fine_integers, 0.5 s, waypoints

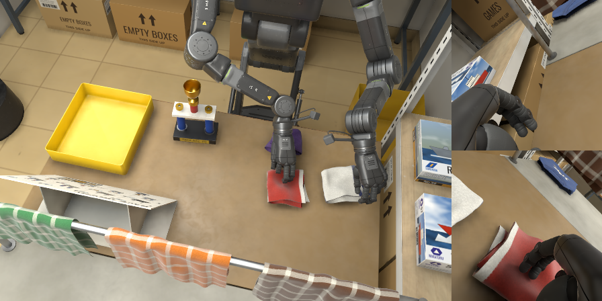R 496 132 27, 17 4 -98, 95 25 17, 45, tips 15 17 124, 24 77 125, 6 77 125, -10 40 66, -21 39 59. L 576 354 113, 21 11 -97, -87 -43 -24, 20, tips 15 -29 124, 23 -65 125, 6 -64 125, -10 -41 65, -21 -39 60. Base. Camera 1177 70 1173, -53 -11 -84, -22 98 1
49615,13169,2659,18480,23977,2091,4454,1497,1721,12439,2377,7679,12542,627,7670,12541,-969,4003,6600,-2112,3887,5926,57600,35381,11289,-24858,15494,-1867,2010,1467,-2932,12434,2332,-6461,12517,624,-6422,12501,-962,-4065,6542,-2136,-3895,5958,0,0,0

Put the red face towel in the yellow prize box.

49615,13169,2259,18473,23970,2105,4440,1509,1752,12439,2375,7683,12540,624,7613,12536,-975,4005,6586,-2092,3888,5842,57653,35323,11280,-24787,15598,-1890,2030,1469,-2908,12437,2330,-6468,12515,622,-6396,12483,-964,-4068,6557,-2068,-3878,5908,-10,-23,0
